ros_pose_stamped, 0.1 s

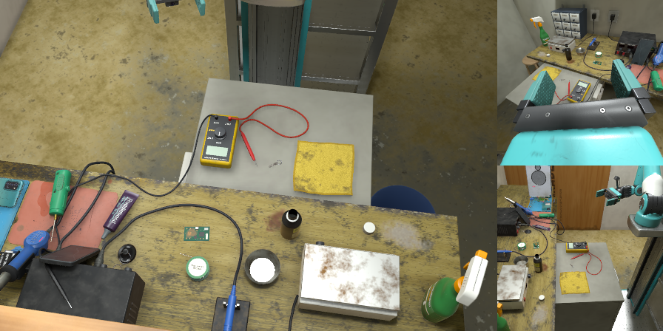R 438 -295 1044, 90 43 -7, 44 -89 12, 94. Camera 1203 -37 1814, -46 -7 -89, -12 99 -1
pose: {position: {x: 0.4378, y: -0.2945, z: 1.0438}, orientation: {x: -0.703, y: -0.204, z: -0.673, w: 0.111}}
gripper: {position: 0.0940}

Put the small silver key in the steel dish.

pose: {position: {x: 0.4432, y: -0.2877, z: 1.0379}, orientation: {x: -0.705, y: -0.217, z: -0.665, w: 0.115}}
gripper: {position: 0.0900}
